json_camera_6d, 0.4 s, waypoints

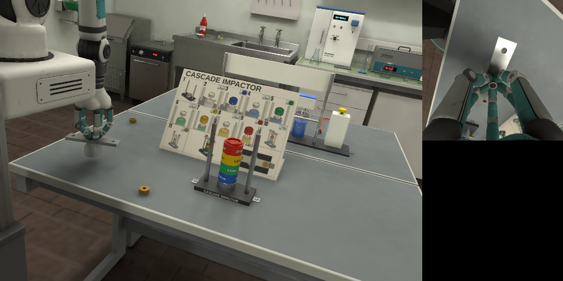R -352 -18 1039, -13 91 38, 69 -19 70, 10, tips 0 -14 145, 14 -4 145, 7 11 144, -7 9 143, -12 -3 143. Base. Camera 522, 14 -91 -38
{"arm": {"position": [-0.352, -0.018, 1.039], "rotation": [-0.709, -0.360, 0.607, 0.692, -0.190, 0.696], "gripper": 0.010, "thumb": [0.000, -0.014, 0.145], "index": [0.014, -0.004, 0.145], "middle": [0.007, 0.011, 0.144], "ring": [-0.007, 0.009, 0.143], "little": [-0.012, -0.003, 0.143]}, "base": [0.000, 0.000, 0.000]}

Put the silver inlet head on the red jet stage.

{"arm": {"position": [-0.232, -0.054, 0.972], "rotation": [-0.665, -0.374, 0.646, 0.734, -0.167, 0.659], "gripper": 0.021, "thumb": [0.000, 0.013, 0.124], "index": [-0.024, 0.007, 0.109], "middle": [-0.011, -0.019, 0.114], "ring": [0.013, -0.017, 0.114], "little": [0.021, 0.005, 0.114]}, "base": [0.000, 0.000, 0.000]}
